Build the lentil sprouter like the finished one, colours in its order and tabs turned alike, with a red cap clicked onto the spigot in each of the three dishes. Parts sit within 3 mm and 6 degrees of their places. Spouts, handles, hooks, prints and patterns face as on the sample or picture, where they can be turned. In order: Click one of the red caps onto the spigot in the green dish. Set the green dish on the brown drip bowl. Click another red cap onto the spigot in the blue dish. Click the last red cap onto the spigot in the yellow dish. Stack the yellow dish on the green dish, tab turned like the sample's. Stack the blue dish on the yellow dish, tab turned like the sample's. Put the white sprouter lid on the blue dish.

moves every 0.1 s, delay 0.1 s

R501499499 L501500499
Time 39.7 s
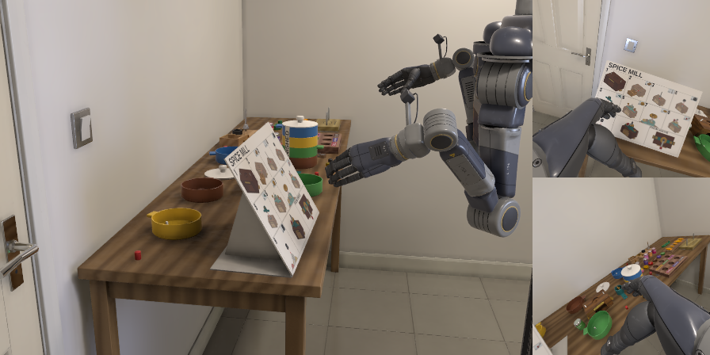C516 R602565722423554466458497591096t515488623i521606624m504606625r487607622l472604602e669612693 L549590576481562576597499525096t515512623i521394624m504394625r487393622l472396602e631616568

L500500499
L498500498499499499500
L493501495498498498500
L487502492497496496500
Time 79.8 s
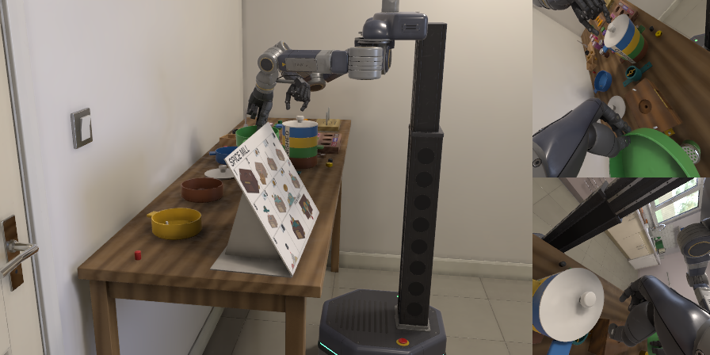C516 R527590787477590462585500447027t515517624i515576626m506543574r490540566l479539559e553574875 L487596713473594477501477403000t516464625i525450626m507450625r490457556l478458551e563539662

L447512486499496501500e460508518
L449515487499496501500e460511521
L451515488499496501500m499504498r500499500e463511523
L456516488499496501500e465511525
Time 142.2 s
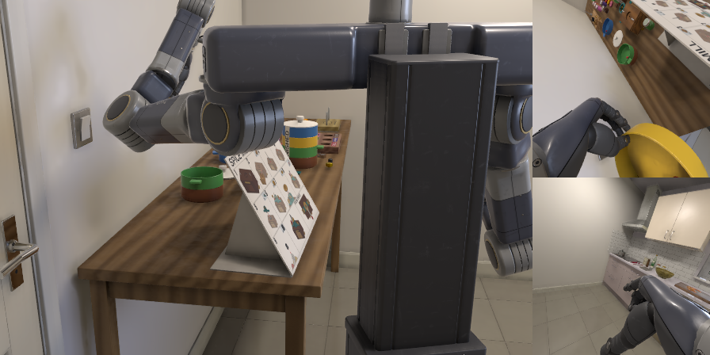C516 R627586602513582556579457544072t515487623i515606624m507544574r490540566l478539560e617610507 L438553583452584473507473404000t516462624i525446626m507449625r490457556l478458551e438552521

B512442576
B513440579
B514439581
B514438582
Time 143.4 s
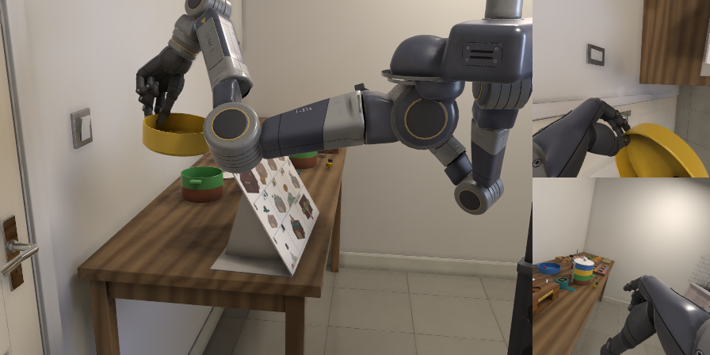C516 R572586671472582550528457586072t515487623i515606624m507544574r490540566l478539560e629610595 L446552529484583447571473435000t516462625i525446626m507448625r490457556l478458551e488551483

B512444574
B511447570
B511449566
B510452563
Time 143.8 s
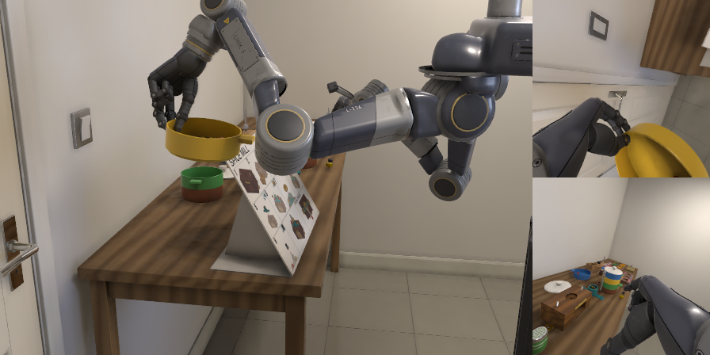C516 R544586683460582541506458590072t515487623i515606624m507544574r490540566l478539560e617610627 L458552514498583445585473455000t516462625i525446626m507448625r490457556l478458551e512551480

B509455559
B508459554
L502499499i497510496m499501500 B507463549
B506467544
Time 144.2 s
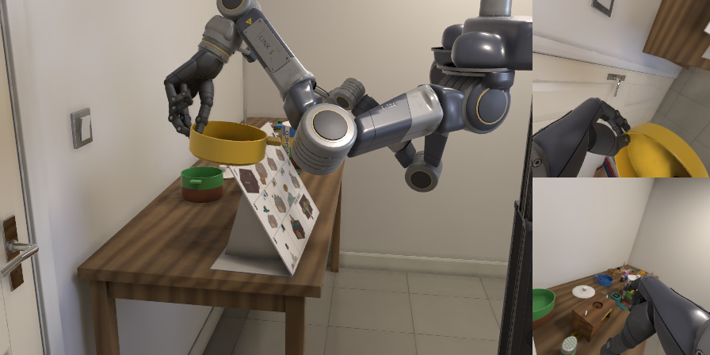C516 R524586687454582534491458590072t515487623i515606624m507544574r490540566l478539560e608610640 L467553506507583445591473470000t516462625i525446626m507448625r490457556l478458551e523551480

B505470538
B504474532
B503479527
B503484521
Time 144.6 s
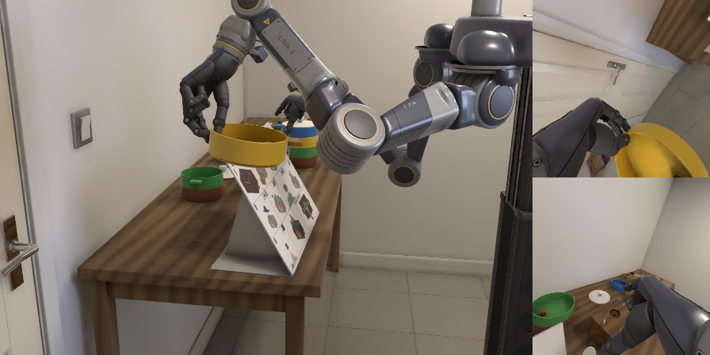C516 R510586688450582528480458588072t515487623i515606624m507544574r490540566l478539560e598610651 L474553501513583446594473481000t516462625i525446626m506449625r490457556l478458551e534551483

B502489515
B501494508
B501497503
B501496499
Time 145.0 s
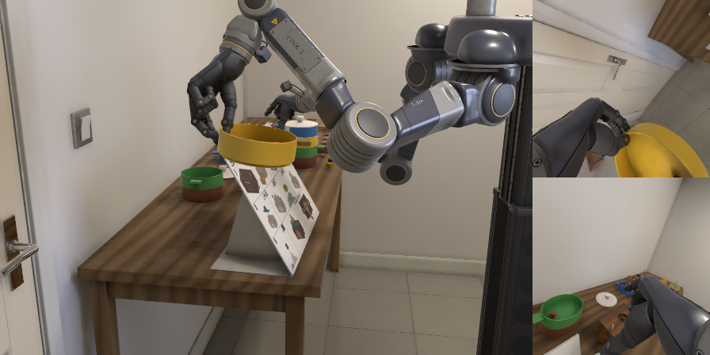C516 R504586688449582526476458587072t515487623i515606624m507544574r490540566l478539560e594610655 L477553500516583447595473486000t516462625i525446626m506449625r490457556l478458551e538551484

B503491497
B505485496
B507479495
B508474493
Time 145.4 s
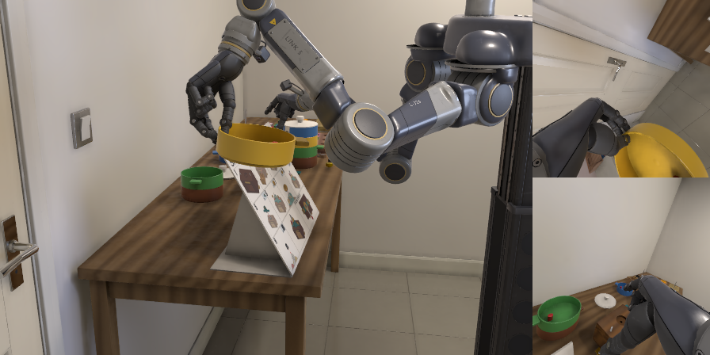C516 R504585691449582527477457587072t515487623i515606624m507544574r490540566l478539560e593610659 L476553503516584447595473485000t516462625i525446626m506449625r490457556l478458551e536551488

B510469491
B512464490
B513459489
B514455488
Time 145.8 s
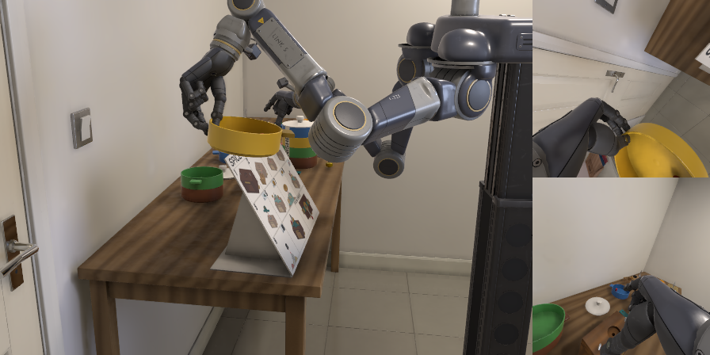C516 R503586708450582528479457588072t515487623i515606624m507544574r490540566l478539560e592610674 L471553521514583447595473482000t516462625i525446626m506449625r490457556l478458551e530551504

B515451486
B517447485
B518444484
B519441484
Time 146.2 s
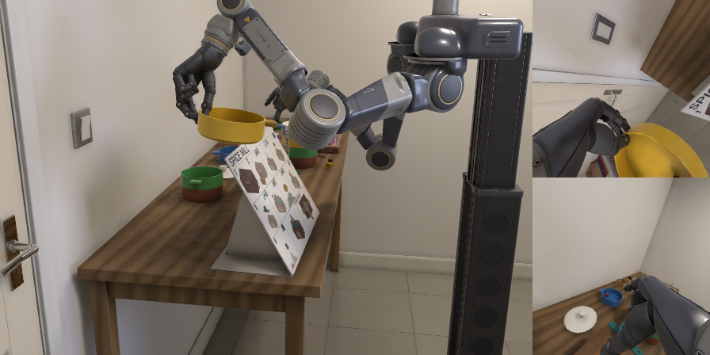C516 R503586735451582530483457589072t515487623i515606624m507544574r490540566l478539560e591610697 L463553549512583446594473478000t516462625i525446626m506449625r490457556l478458551e522551530

B520438483
B520435482
B520434481
B521433481
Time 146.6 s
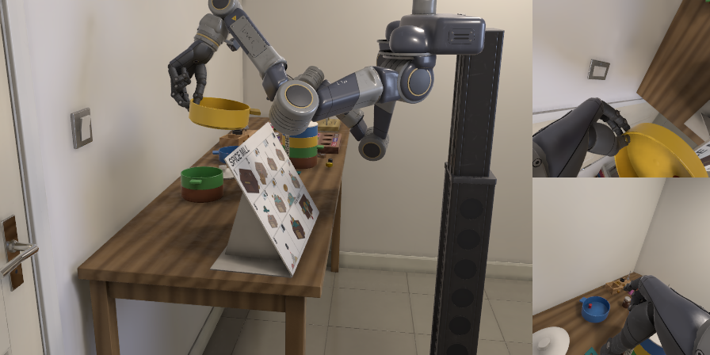C516 R505586769453582532487457590072t515487623i515606624m507544574r490540566l478539560e590610727 L455553586509583446592473474000t516462625i525446626m506449625r490457556l478458551e513551564

B522432481
B522431481
B521431481
B521432482
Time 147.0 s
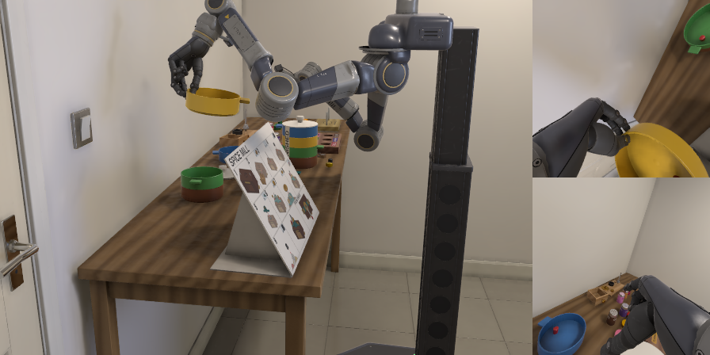C516 R509586807455582535493457590072t515487623i515606624m507544574r490540566l478539560e592610759 L449553627506583445591473468000t516462625i525446626m506449625r490457556l478458551e505551601

B521433482
B521434482
B520436482
B519439483
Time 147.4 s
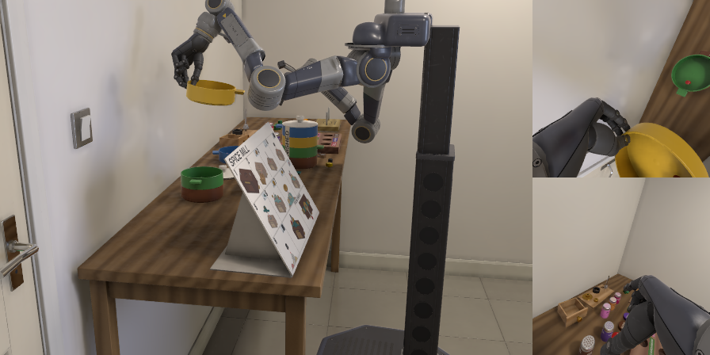C516 R516586844457582538498457590072t515487623i515606624m507544574r490540566l478539560e595610791 L445553668503583445589473463000t516462625i525446626m506449625r490457556l478458551e500551638

B518442484
B517445485
B517448485
B516452486
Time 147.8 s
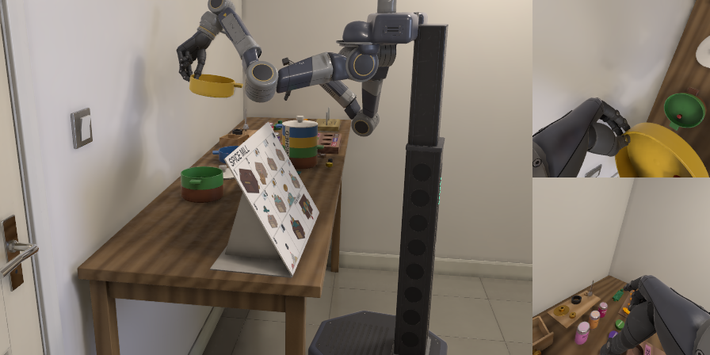C516 R523586876459582540503458591072t515487623i515606624m507544574r490540566l478539560e600610819 L443553704500583445587472459000t516462625i525446626m506449625r490457556l478458551e497551671

B514457488
B512462490
B511466491
B509471492
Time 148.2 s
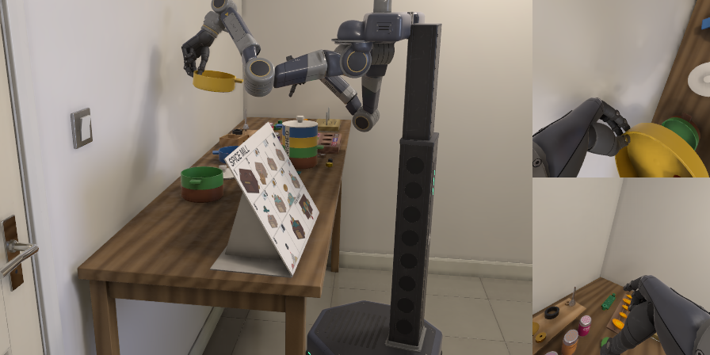C516 R529586900460582541506458590072t515487623i515606624m507544574r490540566l478539560e604610840 L443553731498583445585472455000t516462625i525446626m506449625r490457556l478458551e495551696

B507476493
B506482495
B505487496
B503493498
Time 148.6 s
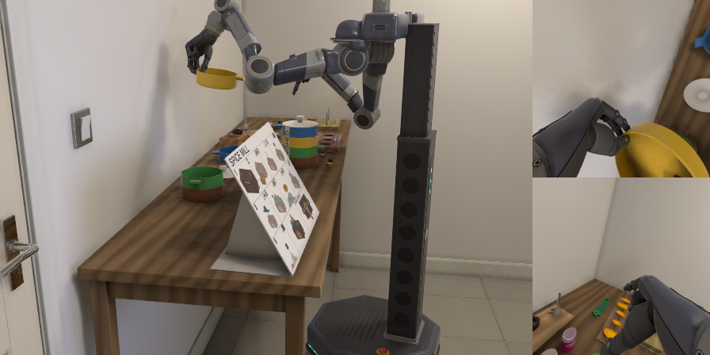C516 R534586913461582542508458590072t515487623i515606624m507544574r490540566l478539560e607610851 L444552746497583445584473454000t516462625i525446626m506449625r490457556l478458551e495551710

hold
hold
hold
hold
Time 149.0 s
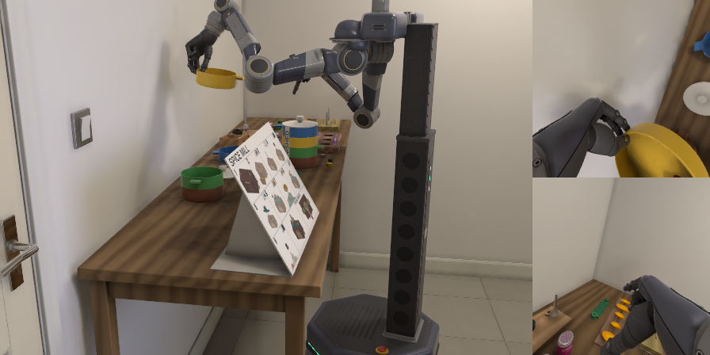C516 R534586915461582542508457590072t515487623i515606624m507544574r490540566l478539560e607610853 L444553748497583445584473453000t516462625i525446626m506449625r490457556l478458551e495551712

hold
hold
Lt497488495i497511496m500501499
hold
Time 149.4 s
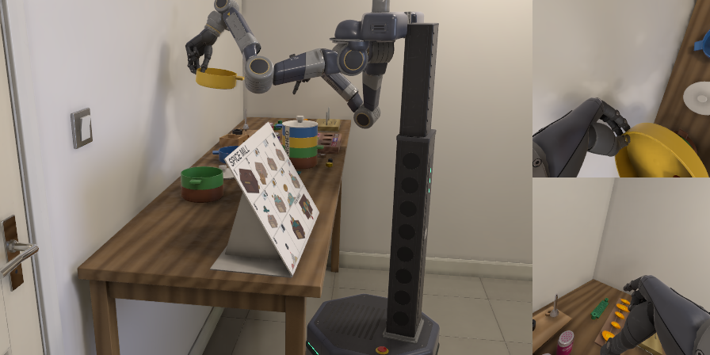C516 R534586915461582542508457590072t515487623i515606624m507544574r490540566l478539560e607610853 L444553748497583445584473453000t516462625i525446626m506449625r490457556l478458551e495551712

hold
hold
L501510491499500499500
L500523481499500498500
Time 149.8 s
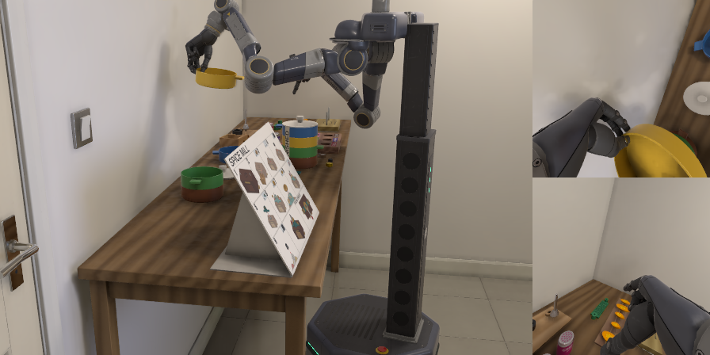C516 R534586915461582542508457590072t515487623i515606624m507544574r490540566l478539560e607610853 L444553747496583445584473453000t515462624i524446626m506449625r490457556l478458551e495553711

L498534471499500497500
L498541464499500496500
L498545462499500496500
L498545462499500497500
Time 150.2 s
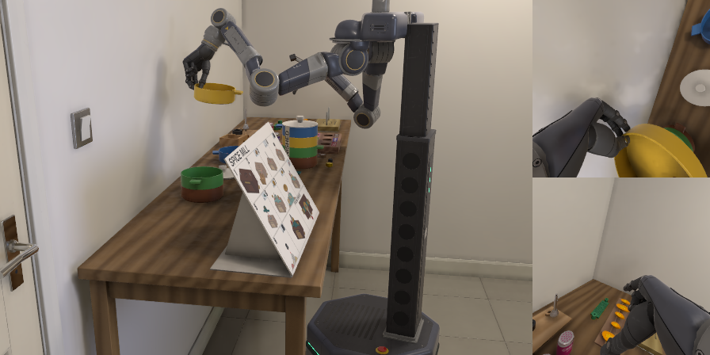C516 R534586915461582542508457590072t515487623i515606624m507544574r490540566l478539560e607610853 L443567736500583444583469454000t515463624i524446626m506449625r490457556l478458551e500562704

L499545463499500497500e523526478
L499545463499500496500e523523480
L499545464498500496500e522522485
L498544465498500497500e521520489
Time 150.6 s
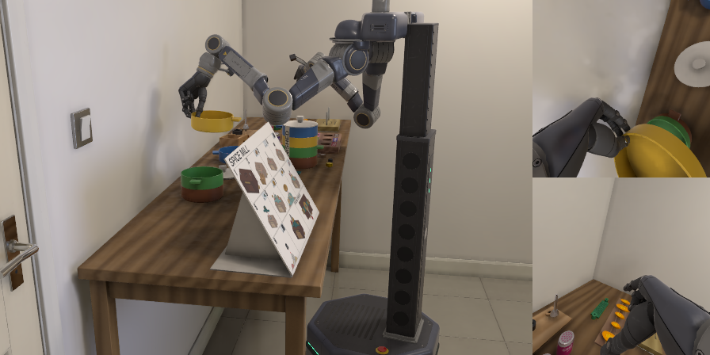C516 R534586915461582542508457590072t515487623i515606624m507544574r490540566l478539560e607610853 L441588719504582443581464454000t515463624i524446626m506449625r490457556l478458551e510575694

L498539470499500497500e518516492
L499534476499500497500t499487496e514512495
L500524483499500498500
L501515490499500498500
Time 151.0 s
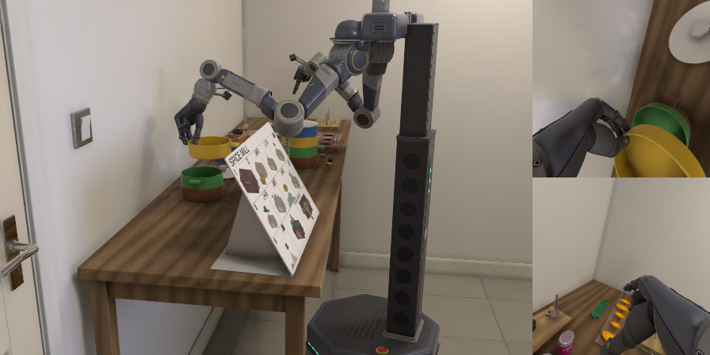C516 R534586915461582542508457590072t515487623i515606624m507544574r490540566l478539560e607610853 L440606705508581441580460455000t515463624i524446626m506449625r490457556l478458551e518583690

L502507496
hold
hold
hold
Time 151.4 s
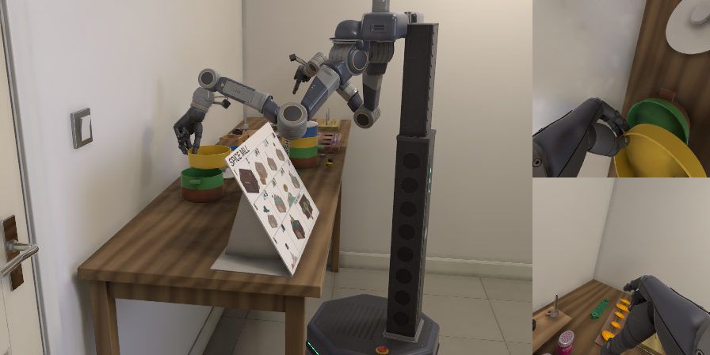C516 R534586915461582542508457590072t515487623i515606624m507544574r490540566l478539560e607610853 L440611703509580441579458455000t516462624i524446626m506449625r490457556l478458551e520584689

L501498500
hold
hold
hold
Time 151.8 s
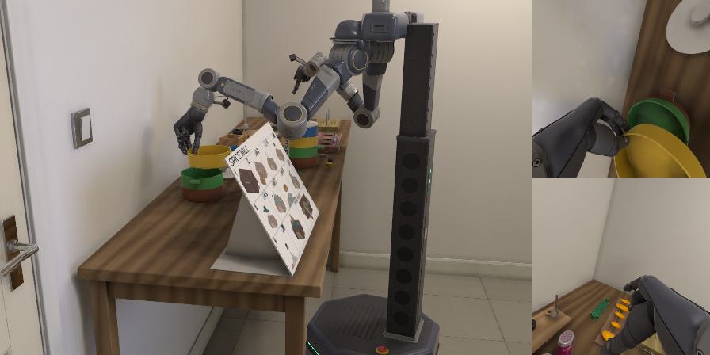C516 R534586915461582542508457590072t515487623i515606624m507544574r490540566l478539560e607610853 L440611702509580441579458455000t516462624i524446626m506449625r490457556l478458551e520584689

L492499508500498501500
L483501515500496501500
L483503515
L488506512499498500500
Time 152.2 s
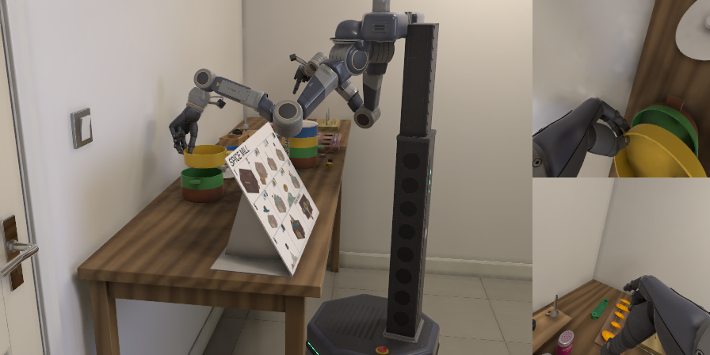C516 R534586915461582542508457590072t515487623i515606624m507544574r490540566l478539560e607610853 L435612706510581442581459458000t516462624i524446626m506449625r490457556l478458551e517583692

L494507507
L499507502
L501507500
L501506500500500500500
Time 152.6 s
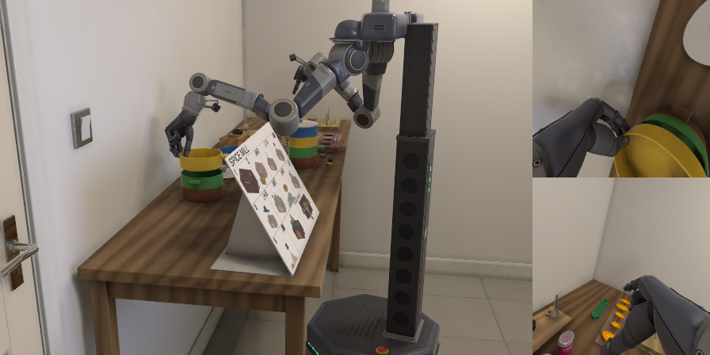C516 R534586915461582542508457590072t515487623i515606624m507544574r490540566l478539560e607610853 L432616709511580441582459459000t516462624i524446626m506449625r490457556l478458551e514582695

L501506500
L502506501
L502506501
L502506500
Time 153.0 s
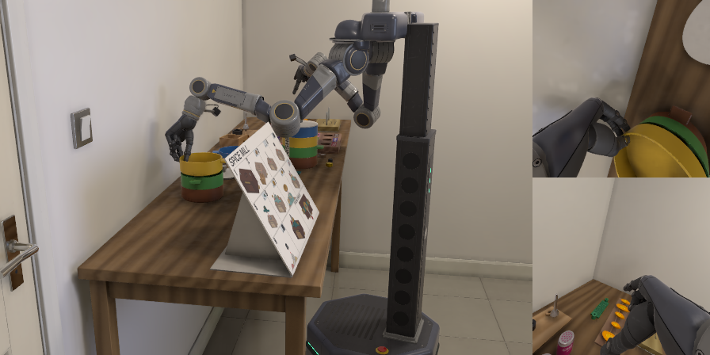C516 R534586915461582542508457590072t515487623i515606624m507544574r490540566l478539560e607610853 L432619709510580442582460459000t516462624i524446626m506449625r490457556l478458551e515584696

hold
hold
hold
L501499500500500500500t499490497i498508497m500501500
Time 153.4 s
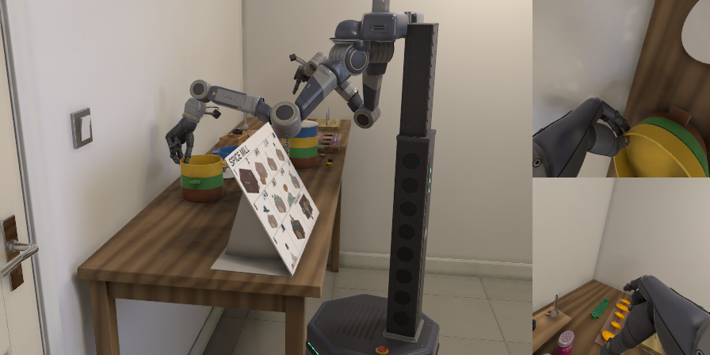C516 R534586915461582542508457590072t515487623i515606624m507544574r490540566l478539560e607610853 L432621709510580442582460459000t516462624i524446626m506449625r490457556l478458551e516584696

Lt500497499i499503499
Lt500501500i500499500m500499500
Lt500502500i500498500m500497500
Lt500503500i500497500m500496500
Lt500504500i500496500m500495500
